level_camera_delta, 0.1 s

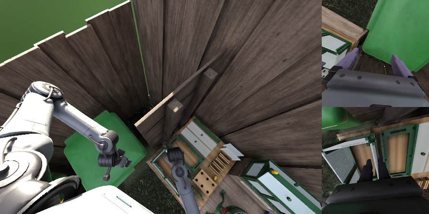R 70 873 23, 0 100 0, 73 0 68, 20. L -226 784 8, 0 100 0, -88 0 48, 94. Base. Camera 1019, 0 92 40, 100 0 0

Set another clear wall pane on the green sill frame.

R513469501500500500500 L500500500
